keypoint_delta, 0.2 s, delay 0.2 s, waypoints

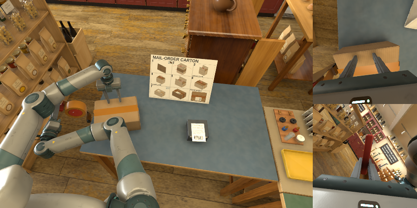R -563 804 550, -12 2 99, 66 -74 10, 22. L -278 901 648, 1 100 -8, 99 0 14, 60. Base. Camera 1029, -1 82 57, 100 2 0

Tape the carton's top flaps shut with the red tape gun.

R502500502515484502485516498 L500506501501500498501500498 B500500500
